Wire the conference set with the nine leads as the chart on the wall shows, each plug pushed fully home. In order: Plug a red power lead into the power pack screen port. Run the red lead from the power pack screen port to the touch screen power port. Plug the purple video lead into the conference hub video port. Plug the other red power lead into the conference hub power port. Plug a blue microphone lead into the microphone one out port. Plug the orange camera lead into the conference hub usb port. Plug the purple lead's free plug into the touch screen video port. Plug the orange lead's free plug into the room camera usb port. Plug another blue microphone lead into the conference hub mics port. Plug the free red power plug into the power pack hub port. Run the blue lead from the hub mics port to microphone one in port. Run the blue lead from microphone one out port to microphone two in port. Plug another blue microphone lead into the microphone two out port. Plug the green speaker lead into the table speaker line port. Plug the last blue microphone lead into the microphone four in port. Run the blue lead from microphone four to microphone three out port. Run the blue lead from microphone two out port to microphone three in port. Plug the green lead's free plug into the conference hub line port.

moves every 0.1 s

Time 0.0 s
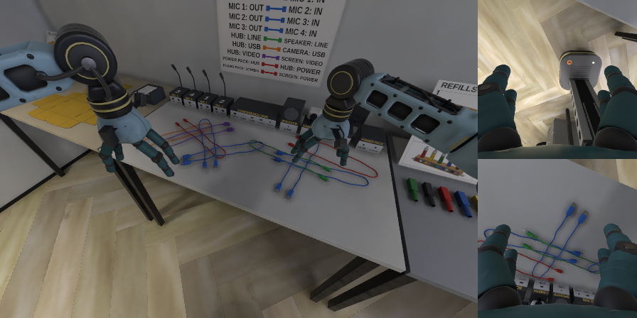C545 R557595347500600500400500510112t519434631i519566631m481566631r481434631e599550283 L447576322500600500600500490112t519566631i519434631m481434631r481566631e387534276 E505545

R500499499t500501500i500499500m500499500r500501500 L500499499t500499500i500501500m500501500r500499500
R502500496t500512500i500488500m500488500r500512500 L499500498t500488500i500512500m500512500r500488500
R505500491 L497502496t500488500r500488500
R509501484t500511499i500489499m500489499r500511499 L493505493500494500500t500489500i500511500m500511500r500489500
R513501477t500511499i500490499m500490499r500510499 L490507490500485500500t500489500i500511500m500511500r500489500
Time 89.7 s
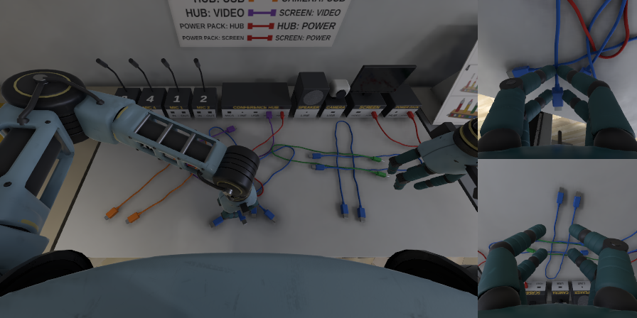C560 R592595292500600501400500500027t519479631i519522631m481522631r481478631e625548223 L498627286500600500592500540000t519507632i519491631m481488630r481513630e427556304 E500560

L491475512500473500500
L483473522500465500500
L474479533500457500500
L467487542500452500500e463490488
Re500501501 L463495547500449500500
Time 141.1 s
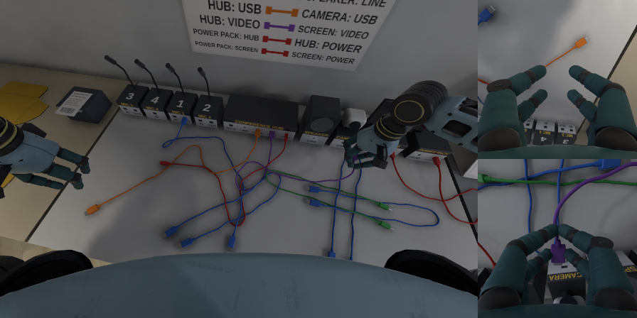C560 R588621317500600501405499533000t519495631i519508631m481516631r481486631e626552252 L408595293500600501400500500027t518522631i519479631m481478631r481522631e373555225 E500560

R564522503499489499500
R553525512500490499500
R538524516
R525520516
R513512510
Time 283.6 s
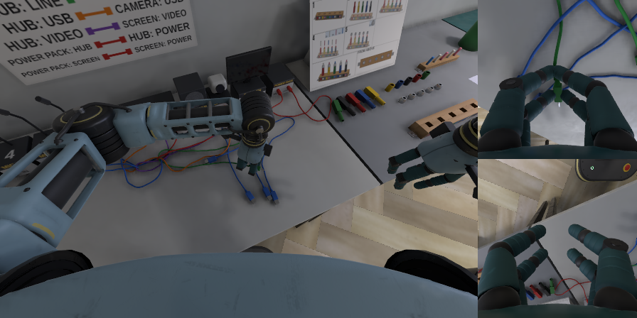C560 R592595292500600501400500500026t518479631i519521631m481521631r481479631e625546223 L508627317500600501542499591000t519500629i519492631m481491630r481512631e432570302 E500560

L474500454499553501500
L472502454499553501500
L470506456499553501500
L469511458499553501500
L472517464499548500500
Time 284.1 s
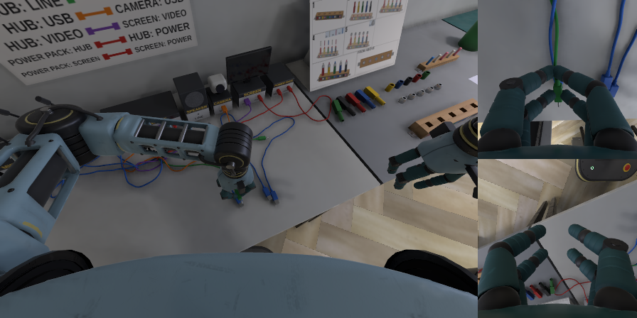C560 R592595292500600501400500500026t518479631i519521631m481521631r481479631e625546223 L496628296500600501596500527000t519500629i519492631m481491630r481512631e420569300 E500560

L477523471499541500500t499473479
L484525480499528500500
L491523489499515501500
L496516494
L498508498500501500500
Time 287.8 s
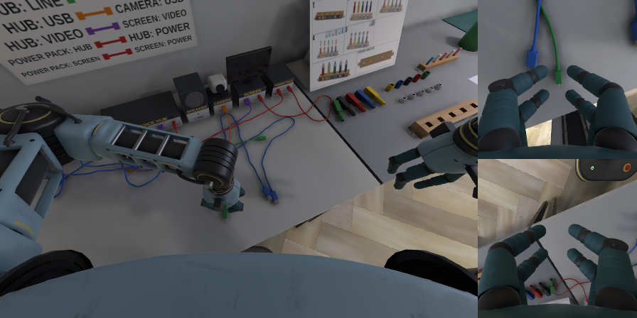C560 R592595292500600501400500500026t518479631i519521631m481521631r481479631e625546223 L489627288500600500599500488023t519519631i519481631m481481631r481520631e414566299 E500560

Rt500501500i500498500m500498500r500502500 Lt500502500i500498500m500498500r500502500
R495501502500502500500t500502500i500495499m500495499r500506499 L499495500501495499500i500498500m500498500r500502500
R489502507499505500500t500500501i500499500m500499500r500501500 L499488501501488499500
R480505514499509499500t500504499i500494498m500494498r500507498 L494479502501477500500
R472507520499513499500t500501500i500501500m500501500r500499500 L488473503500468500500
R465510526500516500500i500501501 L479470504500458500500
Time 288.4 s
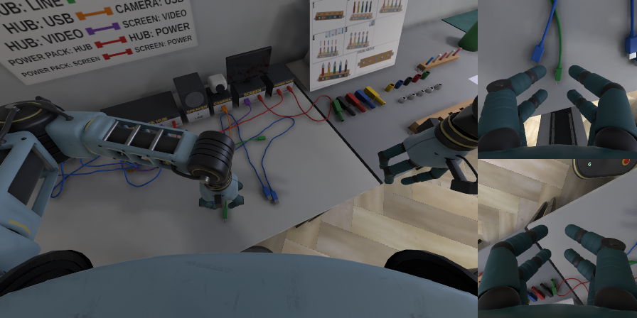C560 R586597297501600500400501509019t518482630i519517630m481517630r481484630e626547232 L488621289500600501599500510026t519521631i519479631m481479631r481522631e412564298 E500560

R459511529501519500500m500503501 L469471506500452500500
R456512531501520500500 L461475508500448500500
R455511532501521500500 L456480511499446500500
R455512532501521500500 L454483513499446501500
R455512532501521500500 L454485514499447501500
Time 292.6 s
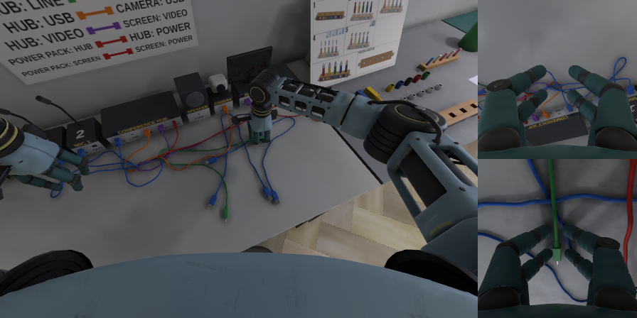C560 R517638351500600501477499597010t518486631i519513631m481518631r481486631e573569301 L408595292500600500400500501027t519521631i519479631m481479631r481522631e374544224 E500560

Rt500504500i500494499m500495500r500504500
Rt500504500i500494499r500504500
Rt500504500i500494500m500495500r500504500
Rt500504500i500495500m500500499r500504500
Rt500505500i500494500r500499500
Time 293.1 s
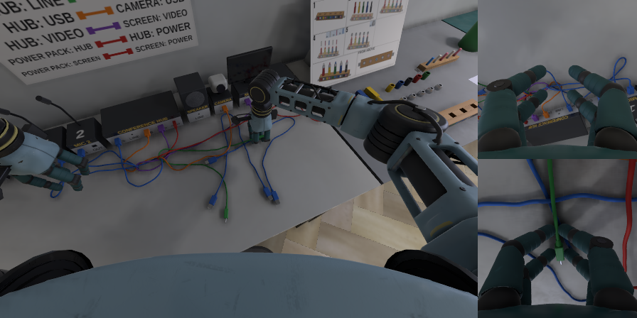C560 R517638351500600501477499597001t518491632i519508632m481517631r481490631e573569301 L408595292500600500400500501027t519521631i519479631m481479631r481522631e374544224 E500560

Rt500506500i500498499r500499500
Rt500507499m500501500
Rt500514493i500478489m500482493r500520491
Rt500525484i500461473m500464480r500536476
Rt500533474i500451456m500455465r500544461
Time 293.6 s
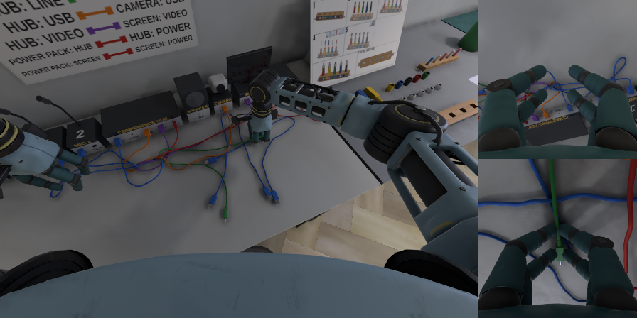C560 R517638351500600500477500597000t518493632i519509632m481514630r481493630e574569301 L408595292500600500400500501027t519521631i519479631m481479631r481522631e374545224 E500560

hold
Ri500453457m500457466
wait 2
R501501498
R501498498
R501493498
R501486498
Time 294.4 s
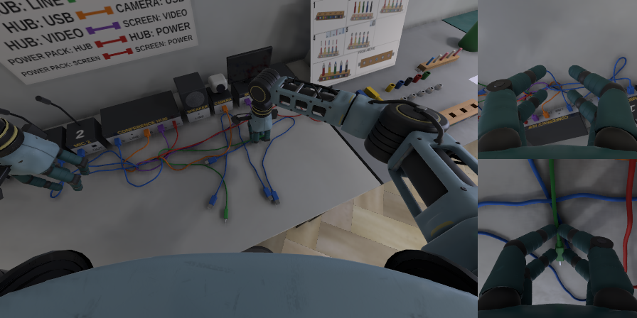C560 R517637350500600500477500597000t518493631i519508632m481514630r481493630e574569301 L408595292500600500400500501027t519521631i519479631m481479631r481522631e374544223 E500560

R501480499
R501476499
R501478499
R501483499
R501490499
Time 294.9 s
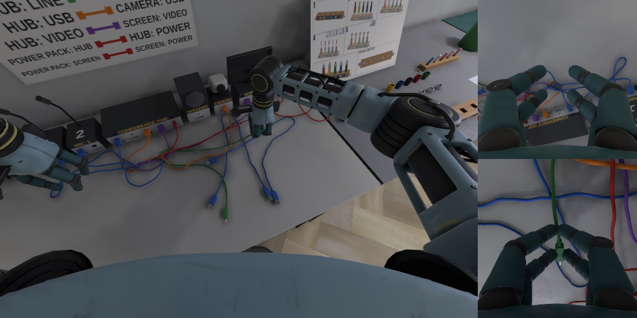C560 R517629350500600500477500597000t518493631i519508632m481514630r481493630e575566302 L408595292500600500400500501027t519521631i519479631m481479631r481522631e374544223 E500560

hold
hold
hold
hold
R500500494500507500500
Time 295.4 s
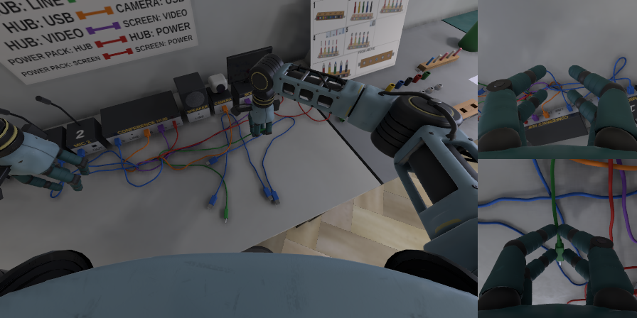C560 R517628350500600500477500597000t518493631i519508632m481514630r481493630e575565302 L408595292500600500400500501027t519521631i519479631m481479631r481522631e374544223 E500560

R498500489500514501500
R496500481500524501500
R494499475500532500500
R491500469499539500500e508504496
R488500466499544500500
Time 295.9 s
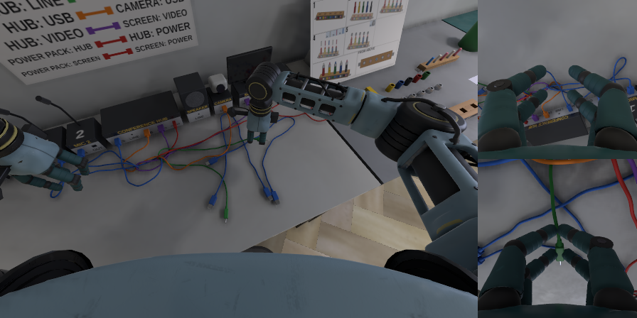C560 R514628341500600500519500598000t518493631i519508632m481514630r481493630e578567300 L408595292500600500400500501027t519521631i519479631m481479631r481522631e374544223 E500560

R487500465500547500500
R485500465500548500500
R483501465500548500500t500531477i500457460
R481502467500548501500
R480506469499548501500e490513498
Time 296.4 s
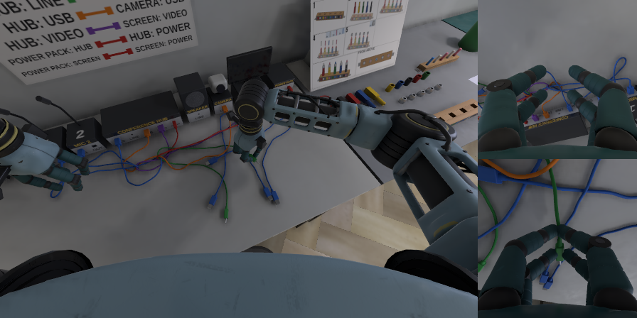C560 R506629327500600501579500562000t519495630i519505630m481514630r481493630e578572299 L408595292500600500400500501027t519521631i519479631m481479631r481522631e374544224 E500560

R481511473499547501500e488514498
R485517479499539500500
R490521486500528500500
R495520492500516500500
R498517496
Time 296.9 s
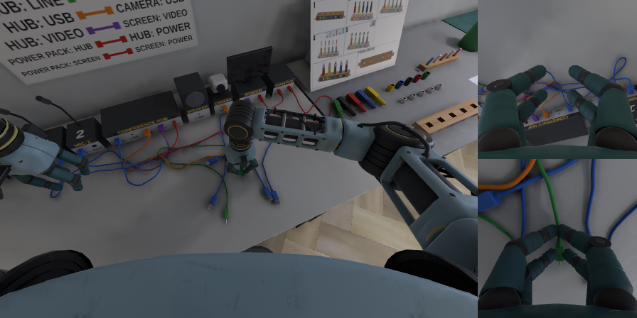C560 R501637320500600500598500520000t518495630i519505630m481514630r481493630e574578298 L408595292500600500400500501027t519521631i519479631m481479631r481522631e374545224 E500560

R500510498
hold
hold
hold
hold
hold
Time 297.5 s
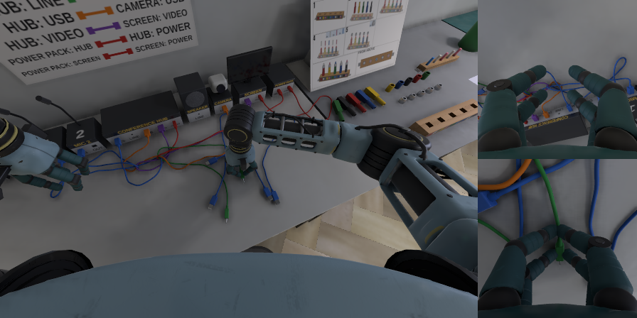C560 R501639320500600500598500519000t519495630i519504630m481514630r481493630e574579297 L408595292500600500400500501027t519521631i519479631m481479631r481522631e374544224 E500560

Rt500530478i500458461m500458467r500541463
Rt500519487i500470477m500468480r500530478
Rt500497497i500498495m500492495r500504495
Rt500483501i500518501m500509501r500485501
Rt500482501i500522501m500511501r500483501
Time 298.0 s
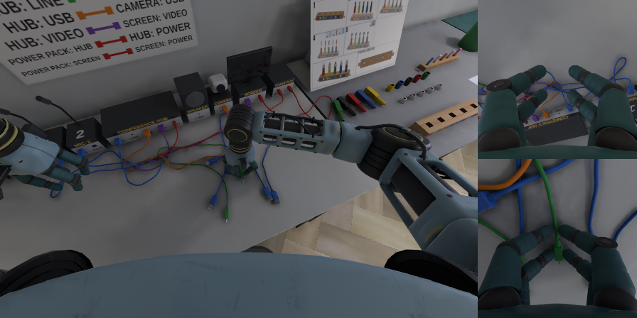C560 R501639320500600500598500519013t518484630i519513630m481517630r481486630e574579297 L408595292500600500400500501027t519521631i519479631m481479631r481522631e374544224 E500560

Rt500485501i500520501m500513502r500483501
R501499499t500494500i500508500m500506501r500492500
Rt500499500i500501500m500501500r500498500
Rt500501500m500499500r500501500
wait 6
R501499499
R501497499
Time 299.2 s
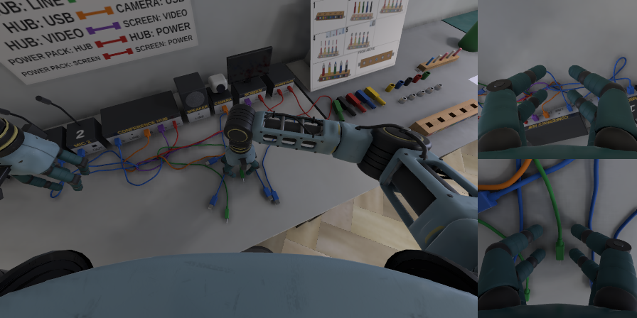C560 R501638320500600500598500519033t518475631i519524631m481524631r481475631e574579297 L408595292500600500400500501027t519521631i519479631m481479631r481522631e374544224 E500560

R501491499501500500500
R501485499
R501478499
R501474499t500504500i500496500m500495500r500504500
R500474499
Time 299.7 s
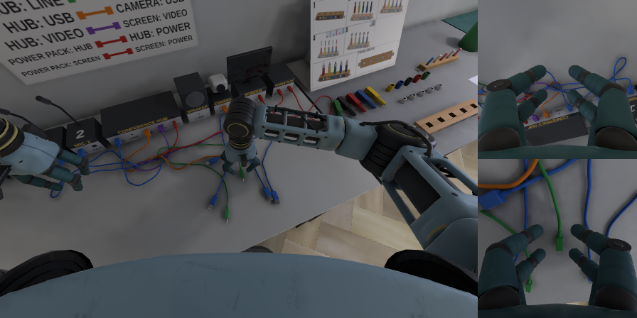C560 R501632320500600501598500519031t518476631i519524631m481523631r481476631e574577298 L408595292500600500400500501027t519521631i519479631m481479631r481522631e374544224 E500560

R501480500t500504500i500496500r500504500
R501488499t500504500i500494499m500494499r500506499
Rt500511496i500483494m500484494r500517494
R501498499t500504499i500494498m500494498r500506498
Rt500497502i500505502m500505502r500496502
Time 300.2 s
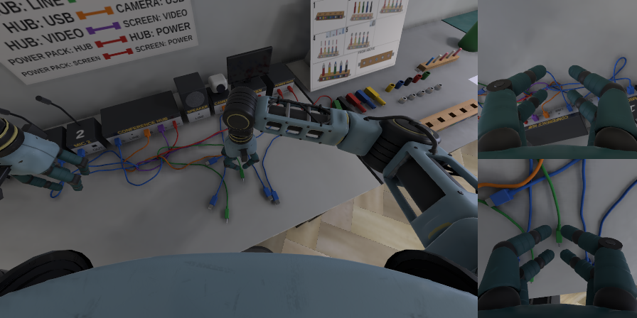C560 R501627320500600501598500519008t518486629i519510628m481510628r481489628e575575299 L408595292500600500400500501027t519521631i519479631m481479631r481522631e374544224 E500560

Rt500494502
R501498499500499500500t500494501i500509502m500509502r500492502 L503500500500501500500
R502491499500493500500r500495501 L509501504500506500500
R505482498500485500500e504487504 L517503509500513500500
R512473496500475500500 L530505513500523500500
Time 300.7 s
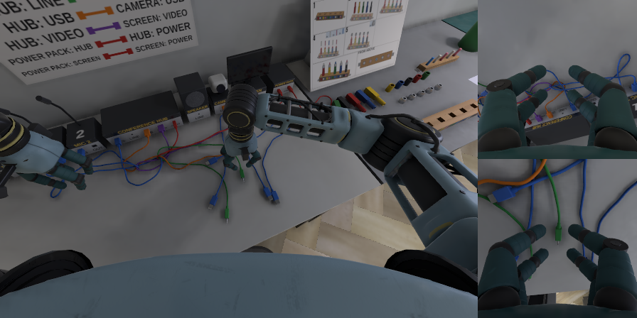C560 R501624320500600501597500526027t518478631i519521631m481521631r481479631e575573299 L410595293500600499400500507027t519521631i519479631m481479631r481522631e373545227 E500560

R521468493499466500500 L542508515500531500500
R534468489499458500500 L553510516501539500500
R544471486499453500500 L560511514501543499500
R552477484500451500500 L564511511501545499500
R554481483499450499500 L566511507500546499500
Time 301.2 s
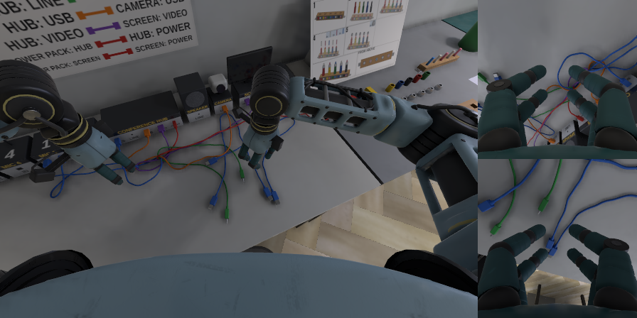C560 R515612315499600501565500576027t518478631i519522631m481521631r481479631e589566296 L432600300500600500419500559027t519521631i519479631m481479631r481522631e373550251 E500560

R556484482499450499500 L566512505500547500500e523515569
R556486482499449499500e549483467 L566512504500547499500
R557488482499449499500 L566512505501547499500
R557488482499450499500 L566512505501547499500
R557489482499450499500 L565512506501547499500
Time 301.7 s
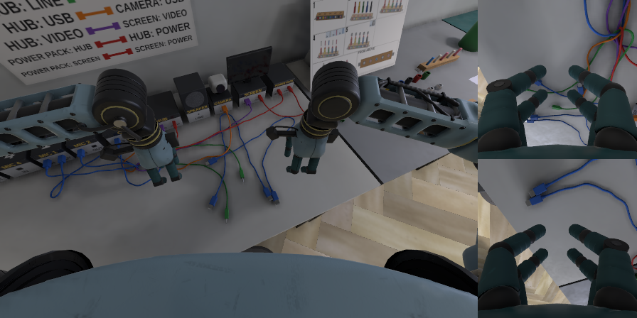C560 R539606308499600501495499600027t518478631i519522631m481521631r481479631e610559281 L460605302499600500476500597027t519521631i519479631m481479631r481522631e387556280 E500560

R557489483499450499500 L565513507500547499500
R557489483499449499500 L565513509500547499500
R557489483499450499500 L564513510501547499500
R556489484499450499500 L563514510501547499500
R556488484500450499500 L562516510501547499500
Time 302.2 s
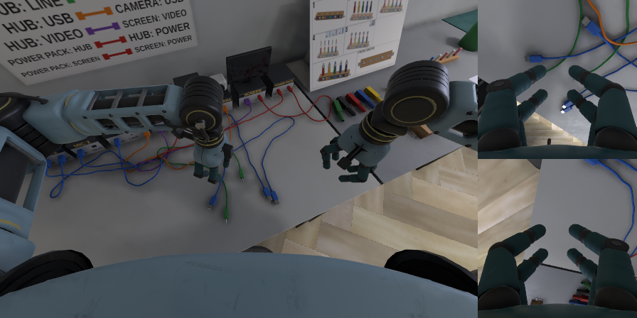C560 R563601301500600500428499570027t518478631i519522631m481521631r481479631e624552256 L487611306499600499545501589027t519521631i519479631m481479631r481522631e412561299 E500560

R556488484500450499500 L561520510501547499500
R555488483500451500500 L558524510501546498500
R550489482499457499500 L551527509501541498500
R543490483499465499500e497490455 L542528508501534498500
R532492485500479499500e496496464 L531524507502521499500
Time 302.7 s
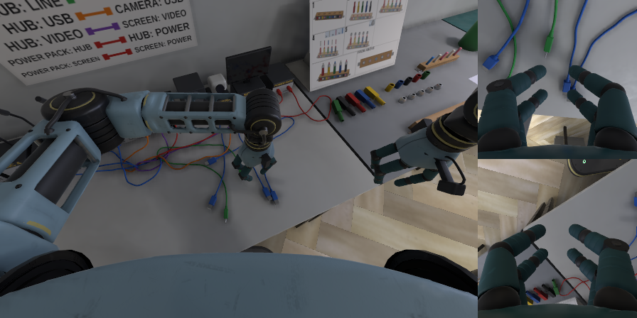C560 R585596295499600500400499509027t518478631i519522631m481521631r481479631e626544230 L511622310499600499590501544027t519521631i519479631m481479631r481522631e435564304 E500560

R522495488500490499500e496497474 L521519505
R512497492 L511511503
L503505501501500499500
hold
L498500500500500499500
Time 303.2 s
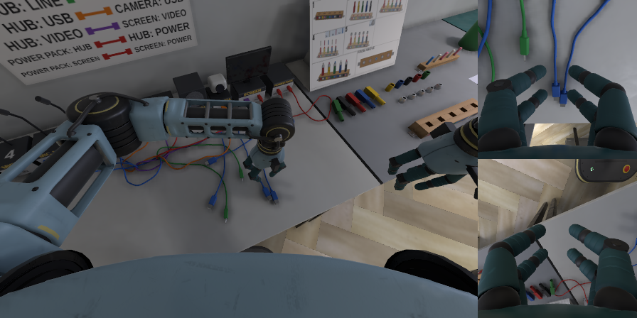C560 R591595291500600500400500500027t518478631i519522631m481521631r481479631e625543223 L517626312499600500593501536027t519521631i519479631m481479631r481522631e441566304 E500560

hold
hold
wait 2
R498499499 L498500500
R497499499
hold
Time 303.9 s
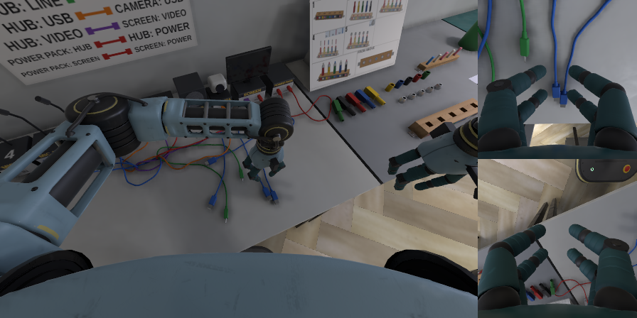C560 R591595291500600500400500501027t518478631i519522631m481521631r481479631e625543223 L517627312500600500593500536027t519521631i519479631m481479631r481522631e441566304 E500560

hold
hold
L496503501500499500500t500495500i500505500m500505500r500496500
L493508503500497500500
L491516505t500495500i500505500m500505500r500496500
L492523505500497499500t500497500i500504500m500504500r500496500
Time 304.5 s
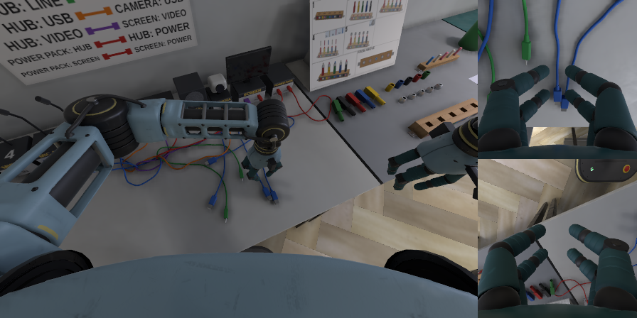C560 R591595291500600500400500501027t518478631i519522631m481521631r481479631e625543223 L515629313500600500593500538017t519516631i519483631m481483631r481518631e440567304 E500560

L494526504t500498499i500503499m500503499r500497499
L496525502500498500500t500491497i500513495m500513495r500487496
L498518501t500497499i500504499m500504499r500497499
L499511500t500497499i500505498m500505498r500495498
L500504497t500502500i500498500m500498500r500502500
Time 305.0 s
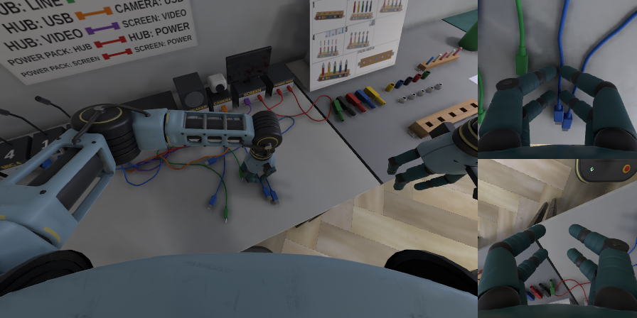C560 R591595291500600500400500501027t518478631i519522631m481521631r481479631e625543223 L514638314500600500592500540003t519510629i519491629m481491629r481510629e439571302 E500560

L501501495t500507502i500492502m500492502r500507502
L502500492t500511502i500487503m500487503r500511503
L503500491r500510502
L505499488t500507501
L506500486
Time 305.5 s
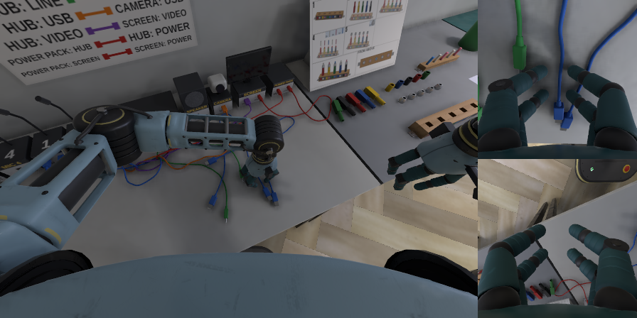C560 R591595291500600500400500501027t518478631i519522631m481521631r481479631e625543223 L515639312500600500592500540025t519521631i519480631m481480631r481521631e440571302 E500560

L507500485t500503500
L507500484
L506500486m500499500
L505500488t500499500
L503500492i500499500
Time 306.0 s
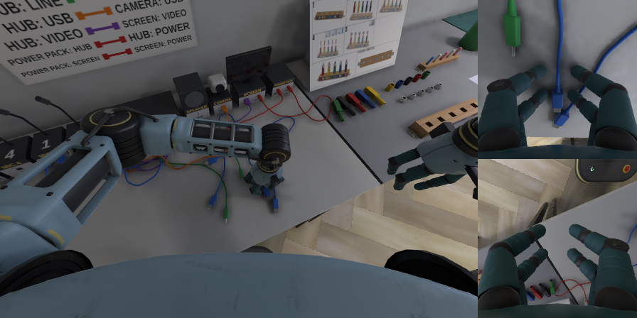C560 R591595291500600500400500501027t518478631i519522631m481521631r481479631e625543223 L518639306500600500592500540029t519523631i519479631m481478631r481522631e443572302 E500560

L501500495t500495500i500505500m500505500r500495500
Lt500495500
Lt500495500i500505500m500505500r500495500
Lt500495500i500505500m500505500r500495500
Lt500495500i500505500m500505500r500495500
